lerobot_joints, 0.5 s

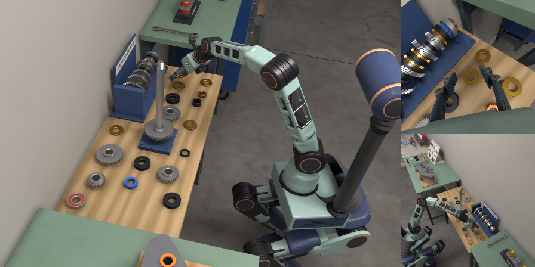R joints 11 25 -48 95 29 34 -16, 454 -487 62, 34 -47 -81, -81 -59 0, 68. Torso joints 13. Base. Camera 639 1014 1136, -15 -72 -68, -99 12 9
{"j1.pos": 10.9, "j2.pos": 25.2, "j3.pos": -48.1, "j4.pos": 94.6, "j5.pos": 29.5, "j6.pos": 34.3, "j7.pos": -15.7, "grip.pos": 49, "t1.pos": 13.1, "forward.pos": 0.0, "left.pos": 0.0, "turn_left.pos": 0.0}

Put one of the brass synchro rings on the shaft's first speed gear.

{"j1.pos": 13.2, "j2.pos": 26.5, "j3.pos": -44.6, "j4.pos": 98.2, "j5.pos": 32.4, "j6.pos": 28.6, "j7.pos": -18.7, "grip.pos": 49, "t1.pos": 13.1, "forward.pos": 0.1, "left.pos": -0.1, "turn_left.pos": 0.0}
